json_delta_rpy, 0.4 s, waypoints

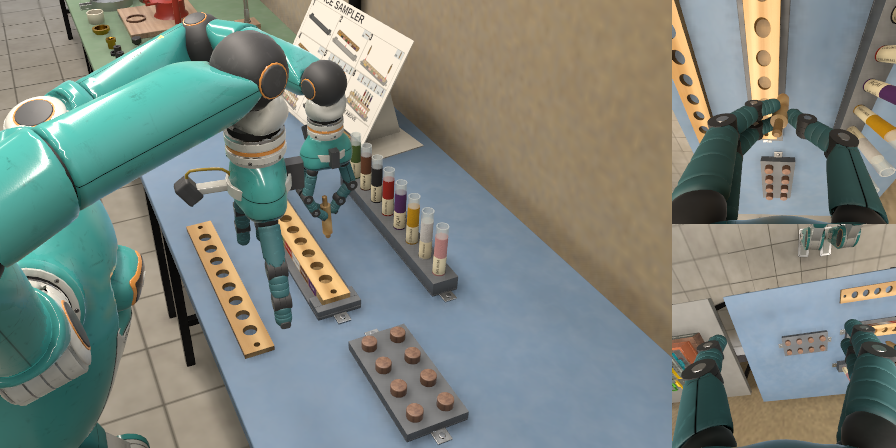R 328 -293 344, 0 0 -100, 0 100 0, 126, tips 0 -75 146, 12 74 147, -12 74 147. L 515 104 128, 0 -1 -100, 99 10 0, 6, tips 0 11 144, 12 -12 146, -12 -13 146. Base. Camera 218 -917 856, 24 78 -58, 95 -30 -1

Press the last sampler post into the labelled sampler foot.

{"right": {"position": {"x": -0.6, "y": -0.1, "z": 0.1}}, "left": {"position": {"x": -19.0, "y": -88.7, "z": -6.4}, "rotation": {"roll": 0.7, "pitch": 0.3, "yaw": -0.4}, "grip": 0.00, "thumb": {"thumb_x": 0.0, "thumb_y": -21.4, "thumb_z": -11.7}, "index": {"index_x": 0.0, "index_y": 16.8, "index_z": -7.4}, "middle": {"middle_x": 0.0, "middle_y": 18.8, "middle_z": -8.9}}, "base": {"forward": 0.3, "left": 0.3, "turn_left": 0.0}}
